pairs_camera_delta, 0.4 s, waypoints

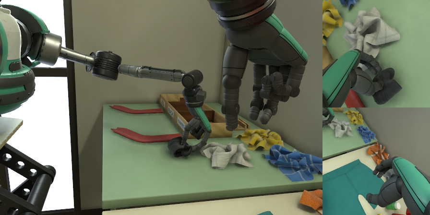R 117 11 354, -5 96 27, 78 -13 62, 49, tips 15 15 125, 23 79 126, 6 79 126, -10 40 66, -22 39 59. L 93 126 866, -50 85 17, -86 -46 -24, 21, tips 14 -29 124, 24 -65 125, 7 -65 126, -10 -41 65, -22 -40 58. Base. Camera 377, 4 -96 -26

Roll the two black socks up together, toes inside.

R: position x=+0 y=+0 z=+0 thumb thumb_x=+0 thumb_y=+0 thumb_z=+0 middle middle_x=+0 middle_y=+0 middle_z=+0 ring ring_x=+0 ring_y=+0 ring_z=+0 little little_x=+0 little_y=-1 little_z=-1 | L: position x=+1 y=+3 z=+0 rotation rx=+1.5 ry=+2.4 rz=-12.1 grip=+8 thumb thumb_x=+1 thumb_y=+5 thumb_z=+0 index index_x=+0 index_y=-3 index_z=+0 middle middle_x=+0 middle_y=-4 middle_z=+0 ring ring_x=+0 ring_y=+1 ring_z=+0 little little_x=+1 little_y=+1 little_z=+1 | base forward=+0 left=+0 turn_left=+0.0
